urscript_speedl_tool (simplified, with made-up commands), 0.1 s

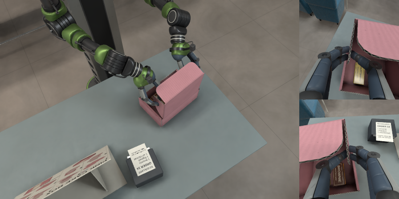R -8 826 445, 42 70 -58, -81 0 -59, 0, tips 0 -8 144, 12 5 145, -12 6 145. L 155 826 588, 51 70 -50, -70 0 -72, 0, tips 0 8 144, 12 -5 145, -12 -7 146. Base. Camera 1004, -4 87 48, 100 4 0

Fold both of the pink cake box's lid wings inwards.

right: speedl(in_tool([-0.001, -0.013, -0.001, -0.09, 0.00, 0.11]), a=5)
right: rq_move(255)
right: set_thumb([0.000, 0.000, 0.000])
right: set_index([0.000, 0.000, 0.000])
right: set_middle([0.000, 0.000, 0.000])
left: speedl(in_tool([0.004, 0.013, -0.003, 0.11, 0.01, -0.09]), a=5)
left: rq_move(255)
left: set_thumb([0.000, 0.000, 0.000])
left: set_index([0.000, 0.000, 0.000])
left: set_middle([0.000, 0.000, 0.000])
set_base([0.000, 0.000, 0.00])
